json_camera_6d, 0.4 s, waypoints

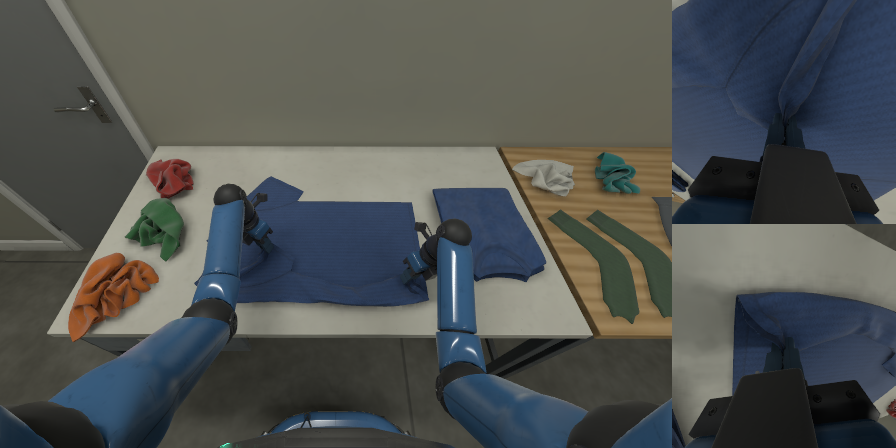R 205 155 856, -30 58 75, -88 12 -45, 6. L -213 71 915, 23 60 76, -83 -29 48, 7. Base. Head 0 52. Camera 1624, 0 -62 -79
{"right": {"position": [0.205, 0.155, 0.856], "rotation": [0.357, 0.804, -0.476, -0.883, 0.124, -0.452], "gripper": 0.006}, "left": {"position": [-0.213, 0.071, 0.915], "rotation": [-0.509, 0.745, -0.431, -0.828, -0.287, 0.481], "gripper": 0.007}, "base": [0.000, 0.000, 0.000], "head": [-0.002, 0.907]}

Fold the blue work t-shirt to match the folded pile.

{"right": {"position": [0.205, 0.155, 0.856], "rotation": [0.354, 0.804, -0.478, -0.884, 0.121, -0.451], "gripper": 0.006}, "left": {"position": [-0.213, 0.070, 0.918], "rotation": [-0.496, 0.751, -0.436, -0.835, -0.275, 0.477], "gripper": 0.007}, "base": [0.000, 0.000, 0.000], "head": [-0.002, 0.907]}
